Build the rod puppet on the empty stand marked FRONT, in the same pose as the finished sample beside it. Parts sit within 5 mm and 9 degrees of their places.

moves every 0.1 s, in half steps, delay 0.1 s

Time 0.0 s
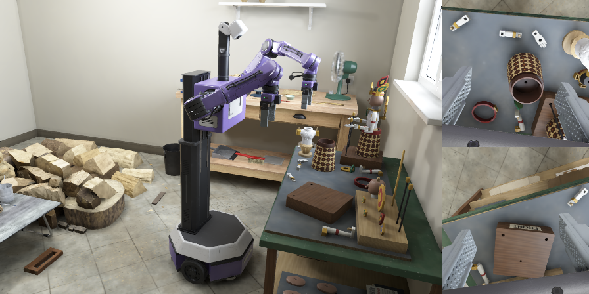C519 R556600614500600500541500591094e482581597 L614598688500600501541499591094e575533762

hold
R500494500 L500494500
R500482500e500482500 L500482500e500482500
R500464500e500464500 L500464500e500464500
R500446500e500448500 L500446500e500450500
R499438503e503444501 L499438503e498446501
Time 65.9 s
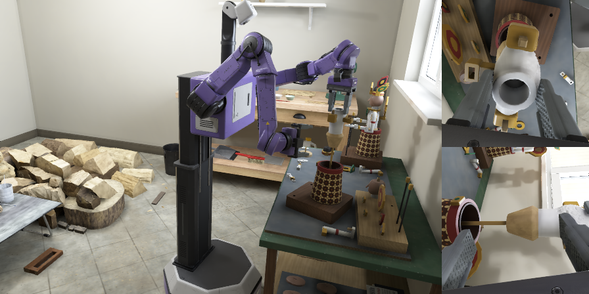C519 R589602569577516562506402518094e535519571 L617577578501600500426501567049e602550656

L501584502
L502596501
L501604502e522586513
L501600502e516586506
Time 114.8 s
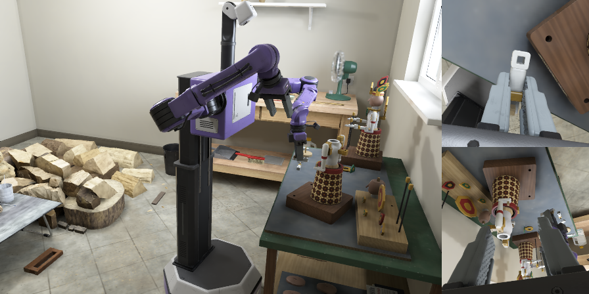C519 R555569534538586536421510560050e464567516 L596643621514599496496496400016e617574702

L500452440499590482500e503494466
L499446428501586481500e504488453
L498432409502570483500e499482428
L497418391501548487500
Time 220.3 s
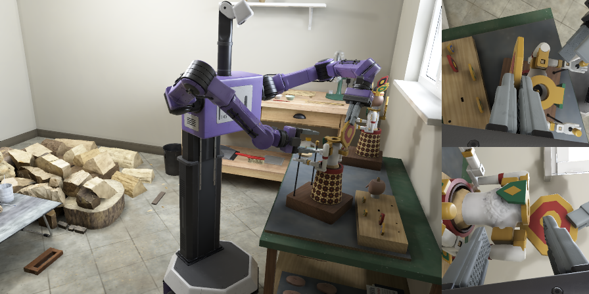C519 R597605572595516526512402514061e487541534 L625586569467586462425501567006e628549672

hold
hold
L500498502
hold
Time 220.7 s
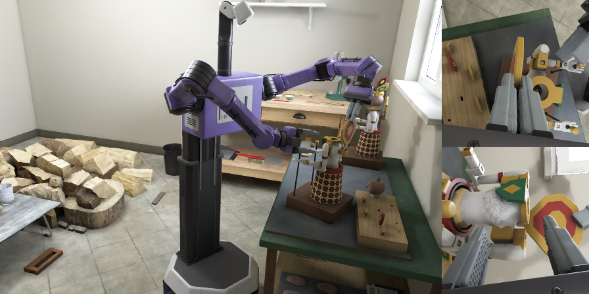C519 R597605572595516526512402514061e487541534 L625583568467587463426500567006e627547671

hold
hold
hold
hold
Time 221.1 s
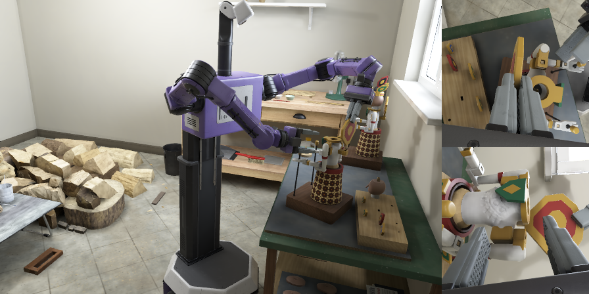C519 R597605572595516526512402514061e487541534 L625583569467587463426500567006e627547671

hold
R486474504
R475444510502498500500
R465408520508498501500
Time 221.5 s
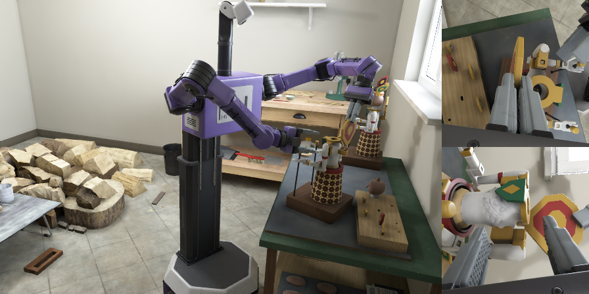C519 R597605572595516526512402514061e486540534 L625583569467587463426500567006e627547671

R462384528519494503500
R462366542534492513500
R462356556548488523500e401480501
R462366566559494540500e412478507
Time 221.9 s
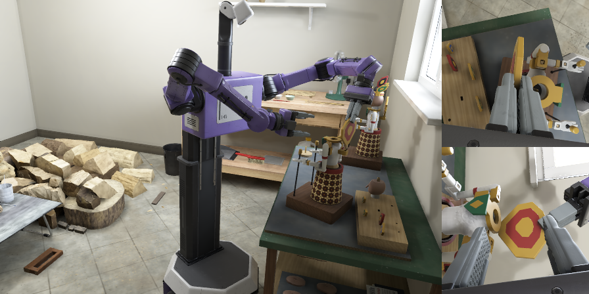C519 R591586576594515530515401504061e473531536 L625583569467587463426500567006e627547671

R462386568563504553500e433466524
R470418555562520561500e456424567
R480448539558536562500
R498474512553554557500
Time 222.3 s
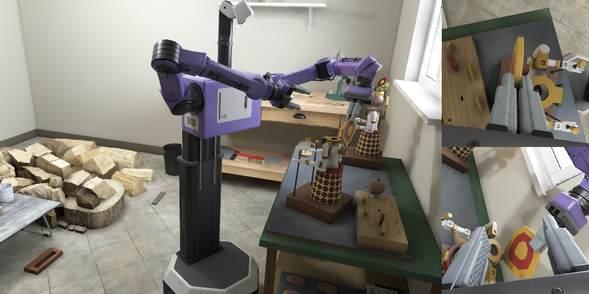C519 R584566587588529537541414469061e460524541 L625583568467587463426500567006e628547671

R509488491548566547500
R513496482535556531500
R511498482523542517500
R508500485515528508500e509480549
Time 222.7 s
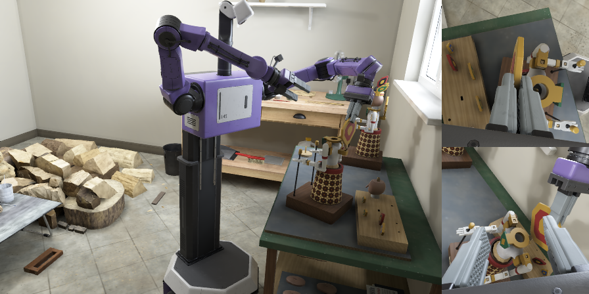C519 R585562588586547519546442433061e460507564 L625583569467587463426500567006e628547671

R506502487513522504500e508492525
R508502487512522502500e509498507
R510500488514524502500e511498506
R511500490512522502500e512496510
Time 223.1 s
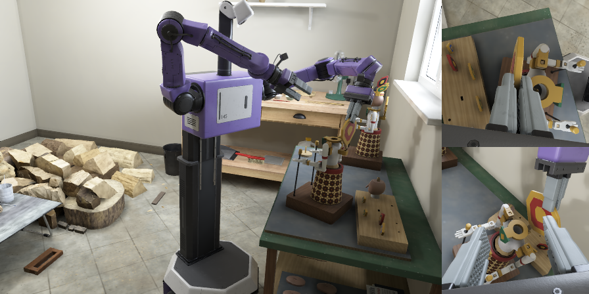C519 R586563586587549509537450422061e461504571 L625583569467587463426500567006e628547671

R511500490515526504500e515494516
R518504483523538503500e524496513
R527510476533552501500e539504492
R538518470542566496500e559518465
